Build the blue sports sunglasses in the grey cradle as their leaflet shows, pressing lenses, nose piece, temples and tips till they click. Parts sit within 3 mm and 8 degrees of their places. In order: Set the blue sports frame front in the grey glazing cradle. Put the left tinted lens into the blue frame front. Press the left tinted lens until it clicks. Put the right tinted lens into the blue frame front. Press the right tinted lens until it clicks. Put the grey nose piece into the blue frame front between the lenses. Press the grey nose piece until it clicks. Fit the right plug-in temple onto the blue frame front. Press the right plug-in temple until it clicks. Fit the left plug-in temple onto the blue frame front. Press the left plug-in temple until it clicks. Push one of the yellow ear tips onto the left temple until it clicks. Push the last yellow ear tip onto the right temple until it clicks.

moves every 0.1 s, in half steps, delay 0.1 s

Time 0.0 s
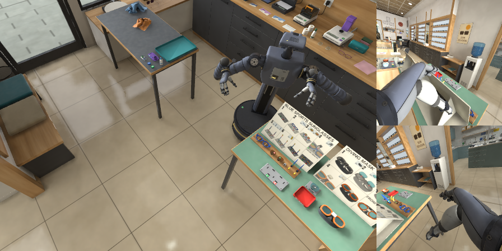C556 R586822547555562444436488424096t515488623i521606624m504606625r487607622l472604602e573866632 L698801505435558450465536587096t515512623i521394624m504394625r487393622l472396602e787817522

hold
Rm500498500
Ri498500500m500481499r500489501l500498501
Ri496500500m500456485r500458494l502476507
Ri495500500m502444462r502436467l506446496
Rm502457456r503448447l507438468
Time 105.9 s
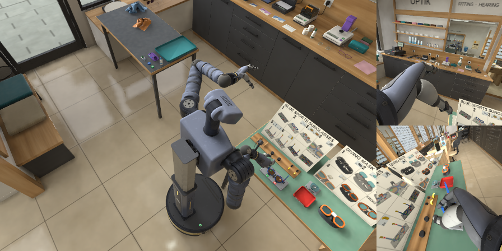C556 R642843416569558544552504414009t515530624i515564626m506544574r490540566l479539560e572843346 L600740495582558501476536410096t515512623i521394624m504394625r487393622l472396602e519756535

hold
R499490498
R500484497
R501488492
R501496486
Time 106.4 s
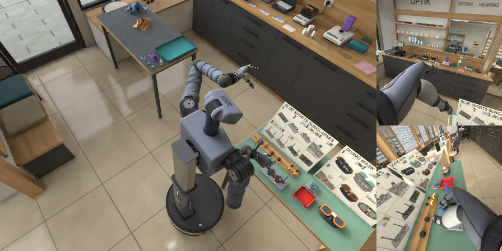C556 R642841415569558544552504414009t515530624i515564626m506544574r490540566l479539560e572843346 L600740495582558501476536410096t515512623i521394624m504394625r487393622l472396602e519756535

hold
hold
hold
hold
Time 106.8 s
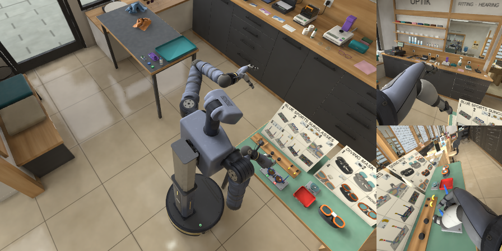C556 R642840414569558544552504414009t515530624i515564626m506544574r490540566l479539560e572843344 L600740495582558501476536410096t515512623i521394624m504394625r487393622l472396602e519756535

hold
hold
hold
hold
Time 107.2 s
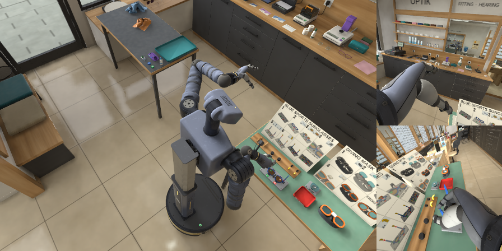C556 R642841414569558544552504414009t515530624i515564626m506544574r490540566l479539560e572843344 L600740495582558501476536410096t515512623i521394624m504394625r487393622l472396602e519756535

hold
R498502501
R500504503
R498506501
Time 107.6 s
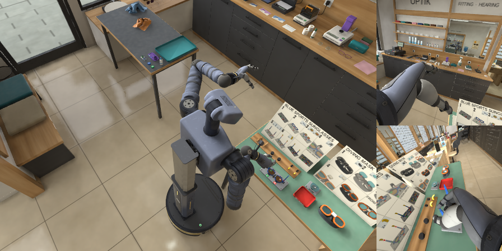C556 R642841414569558544552504414009t515530624i515564626m506544574r490540566l479539560e572843345 L600740495582558501476536410096t515512623i521394624m504394625r487393622l472396602e519756535

R500506500
R500506500
R500506500
R500506500
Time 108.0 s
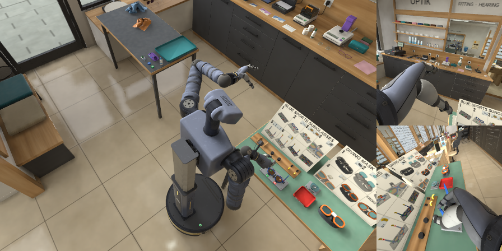C556 R642842414569557544552504414009t515530624i515564626m506544574r490540566l479539560e572843344 L600740495582558501476536410096t515512623i521394624m504394625r487393622l472396602e519756535

R500508500
hold
Ri499502500
Ri499503500
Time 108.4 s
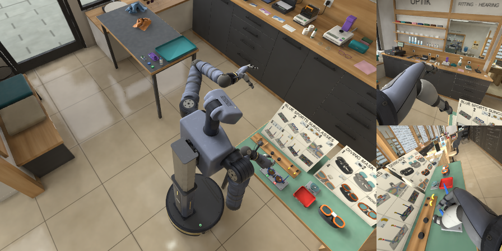C556 R642842414569557544552504414008t515530624i516562625m506544574r490540566l479539560e572843344 L600739495582557501476536410096t515512623i521394624m504394625r487393622l472396602e519756535

hold
R500506500498500501500i498504501
R500508500495500497500i498505501e509498495
R500510503489500493500
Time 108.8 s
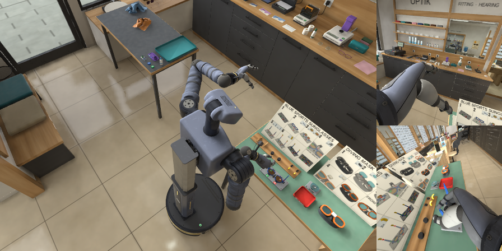C556 R642842414569557544551504414008t515530624i516561625m506544574r490540566l479539560e572843344 L600740495582558501476536410096t515512623i521394624m504394625r487393622l472396602e519756535

R501514502488500492500i498505501
R501516502488500492500i498505501
R500516500492500496500i498506501
hold
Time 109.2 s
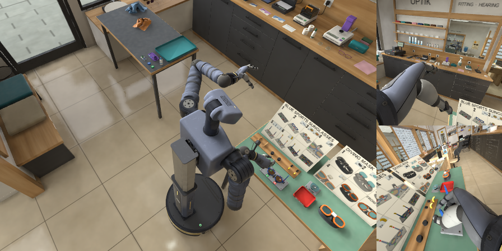C556 R642843414573555540551493414008t515530624i516562625m506544574r490540566l479539560e573843344 L600739495582557501476536410096t515512623i521394624m504394625r487393622l472396602e519755535

hold
Ri497505501
hold
hold
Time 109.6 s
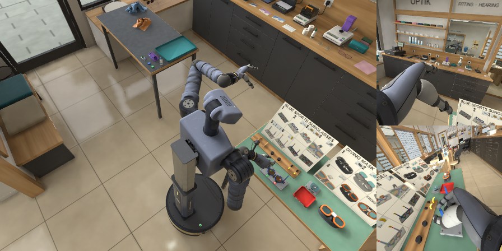C556 R642843414574555539551492415010t515530624i516564625m506544574r490540566l479539560e573843344 L600740495582557501476536410096t515512623i521394624m504394625r487393622l472396602e519756535

R503518500i497504501
R503524500i497503501
R503528500
R501528502
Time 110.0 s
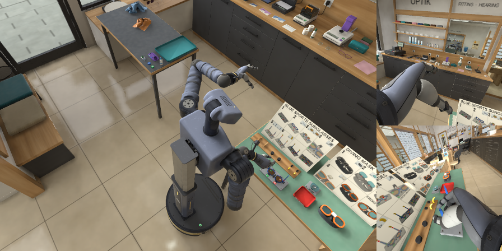C556 R642843414574554539551491414009t515530624i516564625m506544574r490540566l479539560e573843343 L600739495582557501476536410096t515512623i521394624m504394625r487393622l472396602e519756535

R503528500
Ri496507502
hold
Ri495509502
R503526500
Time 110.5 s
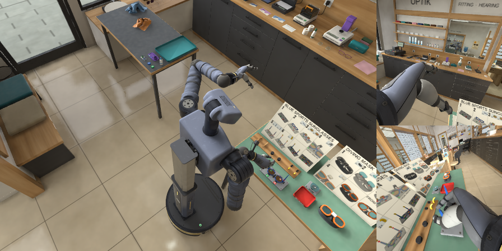C556 R642844414575554539551491414008t515530624i516561625m506544574r490540566l479539560e573843343 L599739495582557501476536410096t515512623i521394624m504394625r487393622l472396602e519756535

R503512500i495510501
R504496502498498507500i494510501
R510480500499494506500
R517466496500490503500t500498500i495507500
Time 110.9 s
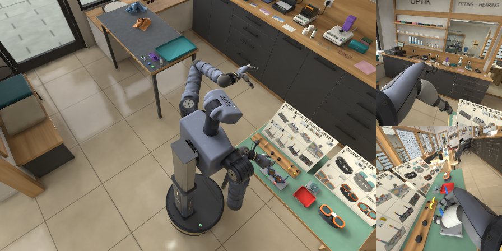C556 R642843414573556539552491415012t515530624i514568627m506544574r490540566l479539560e573843344 L600740495582558501476536410096t515512623i521394624m504394625r487393622l472396602e519756535

R526468491498480501500i499499499
R534480488497472503500i501495498
R541490487494468502500i501494499
R545496486494466502500
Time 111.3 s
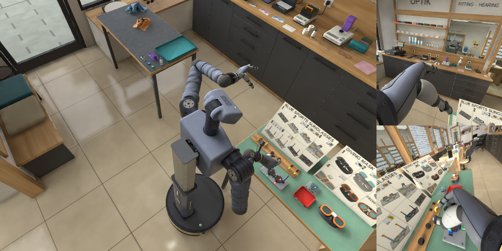C556 R648837413564558550566491425013t514528624i515568626m506544574r490540566l479539560e579841337 L600739495582557501476536410096t515512623i521394624m504394625r487393622l472396602e519755535

R547502485495464504500
R547506485497464503500e558440416
R546508483496464501500e557432419
R540506492496464501500e562426431
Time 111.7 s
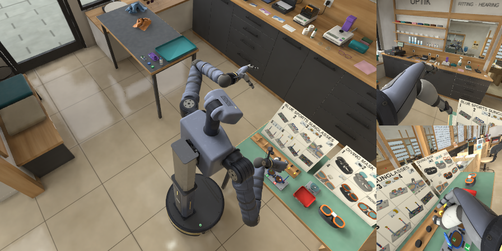C556 R658838410548561563584490446012t514528624i515566626m506544574r490540566l479539560e591830320 L600740495582558501476536410096t515512623i521394624m504394625r487393622l472396602e519755535

R520498527501466502500e602408457
R507500530503476500500e633378476
R518510485496492501500e622354475
R526512463494496502500e588364481
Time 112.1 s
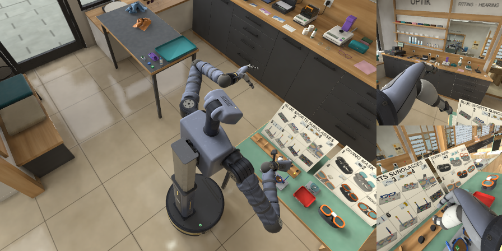C556 R662838413533562571593490465012t514528624i515566626m506544574r490540566l479539560e612810309 L600739495582558501476536410096t515512623i521394624m504394625r487393622l472396602e519755535

R519508476496492501500e561396499
R514506486497490500500e545418507
R525508480496488501500e526430500
R539514478495478504500e503446485
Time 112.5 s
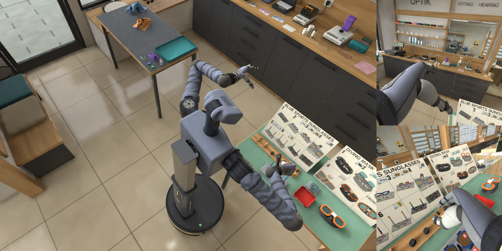C556 R667840407529564571595489470012t514528624i515566626m506544574r490540566l479539560e627785307 L600739495582557501476536410096t515512623i521394624m504394625r487393622l472396602e519756535

R544518481495468504500
R547522482494464502500
R549524480494464502500
R547524482494464502500
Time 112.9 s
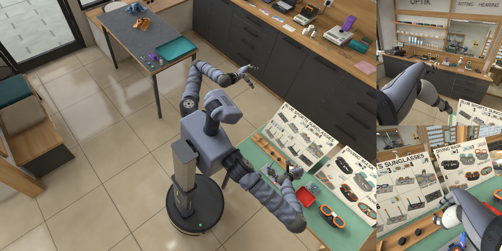C556 R676845403511567573599491494012t514528624i515566626m506544574r490540566l479539560e626777304 L600739495582558501476536410096t515512623i521394624m504394625r487393622l472396602e519756535

R544526481496464501500
R540528485496466501500
R537532485495470504500
R536536483495468504500
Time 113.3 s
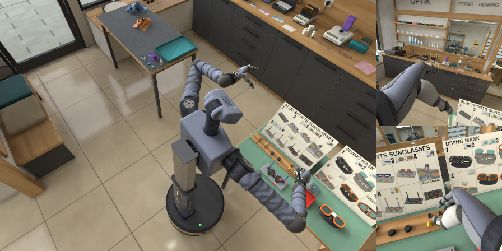C556 R685851399491570571598492520012t514528624i515566626m506544574r490540566l479539560e626778304 L600740495582558501476536410096t515512623i521394624m504394625r487393622l472396602e519756535

R536542481494466502500
R533544483494466502500
R526542491496466501500
R514540501496468501500
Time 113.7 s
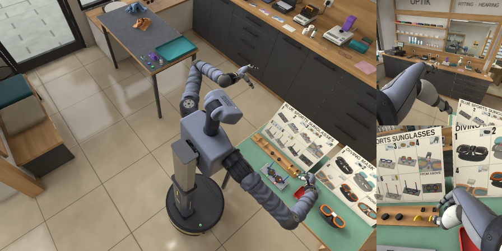C556 R692861395472572563589496545012t514528624i515566626m506544574r490540566l479539560e626793310 L600739495582558501476536410096t515512623i521394624m504394625r487393622l472396602e519755535

R504534507496472501500
R498524510497478503500
R493514511497486503500
R495506507
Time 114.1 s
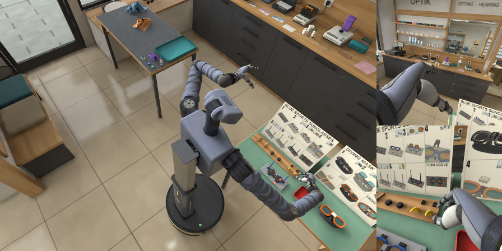C556 R692867396459573555579499561012t514528624i515566626m506544574r490540566l479539560e629801321 L600740495582558501476536410096t515512623i521394624m504394625r487393622l472396602e519755535

R498502501499498498500
hold
hold
R495506507
